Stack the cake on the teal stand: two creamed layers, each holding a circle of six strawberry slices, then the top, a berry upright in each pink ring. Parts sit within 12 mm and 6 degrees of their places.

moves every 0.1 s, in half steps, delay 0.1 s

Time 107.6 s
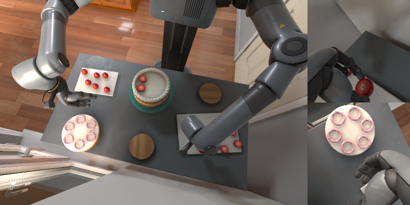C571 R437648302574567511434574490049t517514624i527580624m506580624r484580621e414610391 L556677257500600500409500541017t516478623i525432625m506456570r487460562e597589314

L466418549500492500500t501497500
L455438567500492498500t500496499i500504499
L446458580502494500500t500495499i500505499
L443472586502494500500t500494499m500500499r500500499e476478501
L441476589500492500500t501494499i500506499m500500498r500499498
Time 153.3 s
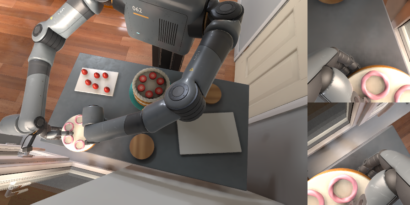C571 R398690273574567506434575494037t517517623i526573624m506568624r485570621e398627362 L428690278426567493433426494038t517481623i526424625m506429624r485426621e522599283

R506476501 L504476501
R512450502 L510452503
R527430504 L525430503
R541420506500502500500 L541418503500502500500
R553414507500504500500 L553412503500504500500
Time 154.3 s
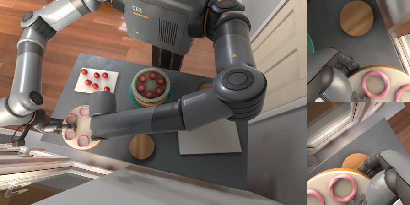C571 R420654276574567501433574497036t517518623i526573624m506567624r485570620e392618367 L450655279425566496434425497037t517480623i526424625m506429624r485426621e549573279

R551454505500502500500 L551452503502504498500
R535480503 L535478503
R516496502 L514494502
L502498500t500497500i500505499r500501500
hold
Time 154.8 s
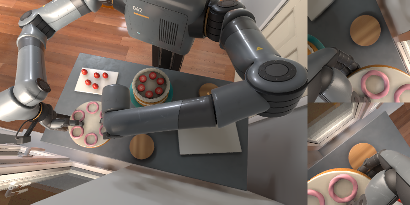C571 R428648277575566501434575498036t517518623i526573624m506567624r485570620e392616366 L458648279426567498433426498037t517480623i526424625m506429624r485426621e558570279

hold
R502498500500500502500
B494500504
B483500511
Rt502504500 B470499520
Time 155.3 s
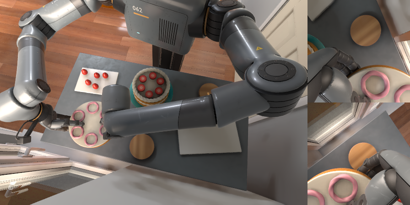C571 R429649277575566502434575498036t517518623i526573624m506567624r485570620e394616367 L460649281426567498433426497037t517480623i526425624m506429624r485427621e560570283

B459499528
R510492511 B449498533
L507494507 B443498535
R505498503 B438498538
R500500500 B436498538
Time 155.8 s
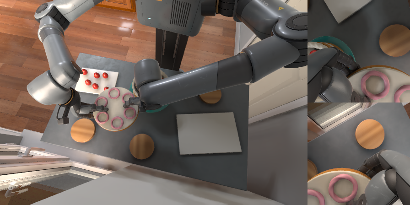C571 R455648295574567511434575489036t517517623i526573624m506567624r485570620e408616378 L485648301426567488434426489037t517480623i526425624m506429624r485427621e583570315

B437498540
B440498538
L500498502 B445498534
B453498529
B463499523
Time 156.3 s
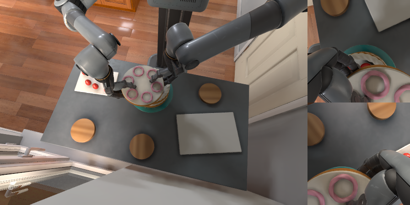C571 R480648317571567521436574480036t517517623i526573624m506567624r485570620e421616392 L508648328429567478436425480037t517480623i526425624m506429624r485427621e604570355

B474499515
R495504495 L495502495 B486500507
hold
hold
hold
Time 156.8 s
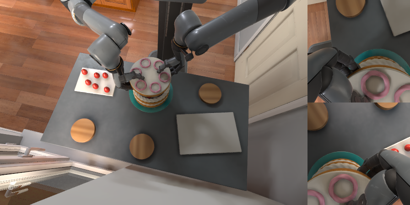C571 R484648322571567523437575478036t517517623i526573624m506567624r485570620e424616396 L512648334430567476437426478037t517480623i526425624m506429624r485427621e607570364

hold
hold
R505512503500500500500 L505512503500500500500 B500500500
R506528499 L506528499
R506534497 L506534497
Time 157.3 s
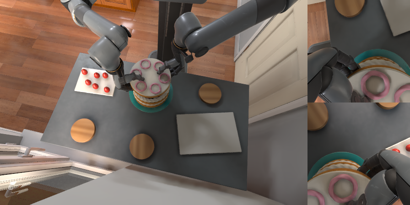C571 R484651322571566523438575479036t518517623i526573624m506567624r485570620e424618396 L513651334429567476437425478036t517480623i526425624m506429624r485427621e608571363

R504530499 L504530499
R502516502 L502516502
hold
hold
L500496502t500498500i500502500m500501500
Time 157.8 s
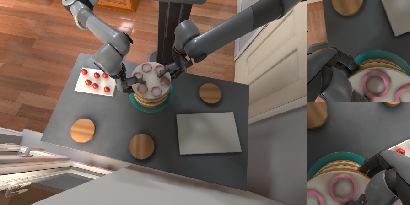C571 R485655322571566523438575479036t518517623i526573624m506567624r485570620e424619397 L513655333429567476437425478037t517480623i526425624m506429624r485427621e608573362

Rt500505500r500500501 L502494502t500499500i500501500m500501500
L508494503t500501500i500499500m500499500r500499500
L515494506t500502500i500498500m500498500r500498500
R500498502498500502500r500498499 L515496506498500498500t500503500i500497500m500497500r500497500
L513500504t500504500i500497500m500497500r500497500
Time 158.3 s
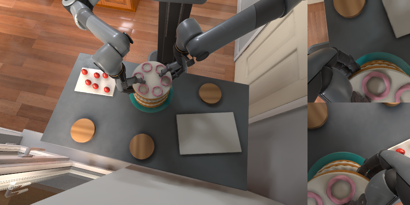C571 R485655322571566523437575479036t517517624i526572624m506567624r485569621e424619397 L516654334430567476437426478041t517482623i526422624m506426625r485425621e610572363

L511502505t500505500i500496500m500493499r500495500
L511502505i500496500m500493499
Rt500507499i500494500m500495500 L510500503m500494499
L510498503
Rt500507499i500495500 Li500502500m500501500
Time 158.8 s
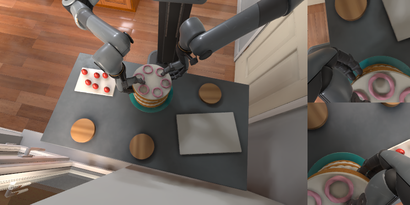C571 R485655322571567523437575478031t517520623i525569625m506566625r485569620e424619397 L518655335430567475437426479053t517487623i527417624m506417624r484420621e612572364

Rt500507499i500495499m500495499 Li500503500
Ri500495499 L500500502
Rt501507499
Rt501505500i500498500 L500498500
R496496499t500502500i500499500m500499500 L496496499
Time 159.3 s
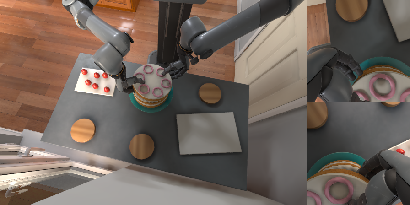C571 R485655322571566523437575478029t517520623i525566624m506565625r485568620e424619397 L519655335430567475436426479051t517487623i527420624m506419624r484420621e612572365

R492494497500498502500t500499500i500501500m500501500r500501500 L494496499
R485494494t500499500i500502500m500502500r500502500 L494498499
R483496494t500498500i500503500m500502500r500503500
R485498496t500498500i500503500m500502500r500503500
R490500497t500496500i501505500m500505499r500504500
